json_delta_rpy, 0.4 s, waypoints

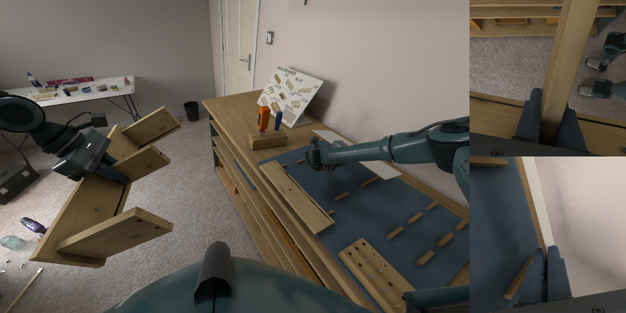R 554 -502 124, 32 -91 -28, 9 -26 96, 3. L 417 258 230, 7 -44 -90, -99 -10 -3, 14. Base. Head -5 42. Camera 113 -7 551, 74 -7 -67, -9 -100 0

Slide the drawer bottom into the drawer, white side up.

{"right": {"position": {"x": 3.7, "y": 13.8, "z": 70.2}, "rotation": {"roll": 10.5, "pitch": 3.8, "yaw": 23.3}, "grip": 0.00}, "left": {"position": {"x": -0.7, "y": 0.4, "z": 2.5}, "rotation": {"roll": 0.0, "pitch": -0.1, "yaw": 0.0}, "grip": 0.00}, "head": {"pan": -0.1, "tilt": 0.0}}
